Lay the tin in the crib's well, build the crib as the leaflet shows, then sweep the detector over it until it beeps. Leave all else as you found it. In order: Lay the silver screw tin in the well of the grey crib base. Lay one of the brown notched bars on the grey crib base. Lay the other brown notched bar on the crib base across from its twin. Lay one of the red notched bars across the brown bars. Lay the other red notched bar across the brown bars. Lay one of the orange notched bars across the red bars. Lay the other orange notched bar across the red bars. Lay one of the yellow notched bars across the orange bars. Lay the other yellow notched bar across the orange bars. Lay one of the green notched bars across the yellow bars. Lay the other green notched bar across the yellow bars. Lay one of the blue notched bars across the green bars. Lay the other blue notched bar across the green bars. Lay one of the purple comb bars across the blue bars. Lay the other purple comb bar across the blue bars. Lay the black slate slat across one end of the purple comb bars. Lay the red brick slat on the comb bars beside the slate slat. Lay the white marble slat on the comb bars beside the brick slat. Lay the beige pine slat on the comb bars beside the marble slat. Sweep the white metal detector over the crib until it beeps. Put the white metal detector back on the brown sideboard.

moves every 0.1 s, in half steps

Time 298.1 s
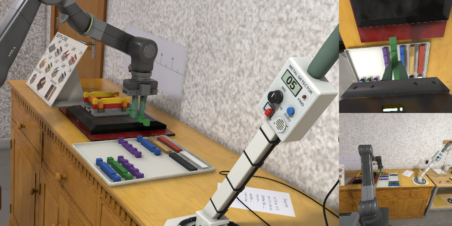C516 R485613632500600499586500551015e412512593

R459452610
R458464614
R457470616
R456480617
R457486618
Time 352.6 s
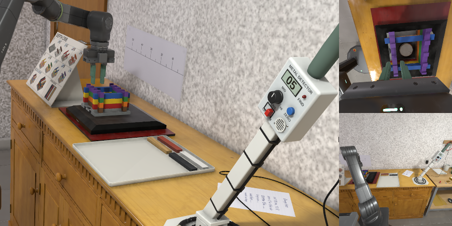C516 R444600682500600500586500551031e391514612

R576468417
R584482410
R586492407
R586496407
R585500406
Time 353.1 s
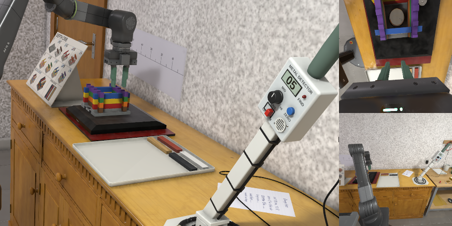C516 R467597658500600501586500551031e399510601

R586504404
R587506406
R586508407
R585512409
R585516409
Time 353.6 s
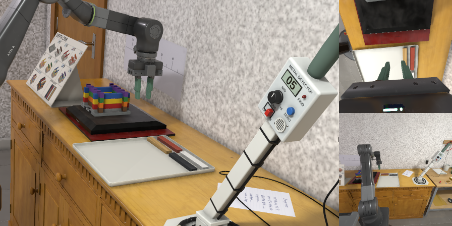C516 R491599633500600501586500551031e412511592

R585520409
R582524409
R581532411498500499500
R581538414
R579550417
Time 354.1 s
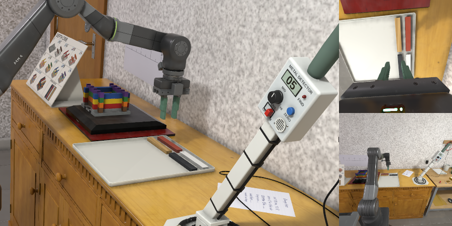C516 R514609609500600500586500551031e428519586

R572560422
R558574434
R545582448
R526568472
R509546489
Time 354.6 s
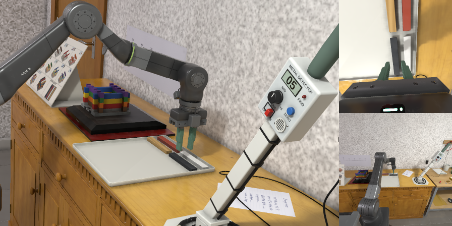C516 R527628595500600500586500551031e442532581

R498522499
hold
hold
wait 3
R496498502
hold
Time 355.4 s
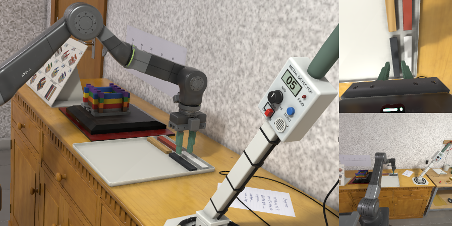C516 R527630595500600500586500551031e443533582

R498498503
hold
R497498500
R498500499
R498510499
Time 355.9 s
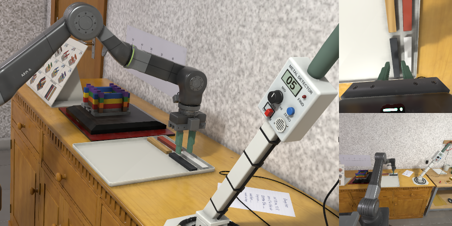C516 R527630595500600500586500551031e443533582

R498522499
R497530500
R497532500
R497528500
R498520499500500500484
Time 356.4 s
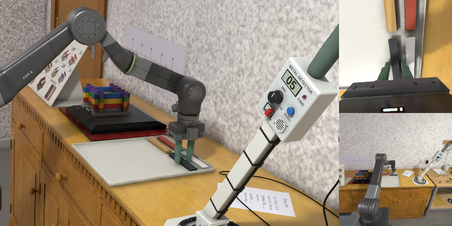C516 R527638595500600500586500551031e445536583

hold
R497500500
R497498500
hold
hold
hold
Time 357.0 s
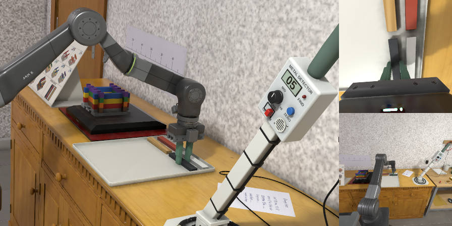C516 R527639595500600500586500551021e446537583

hold
R497498500500500500492
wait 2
R498474499
R496448502
R489416511501506498500
R477400527500512500500
R459402550500524500500
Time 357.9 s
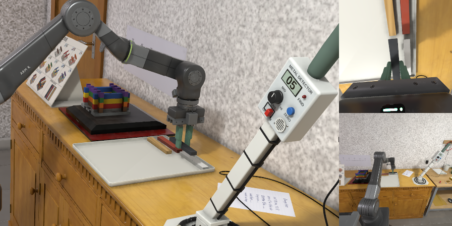C516 R524623598500600500588500547021e440529582

R446418570500536500500
R436432584500542500500
R429444589499544502500
R427454592500542500500
R427462592500542500500
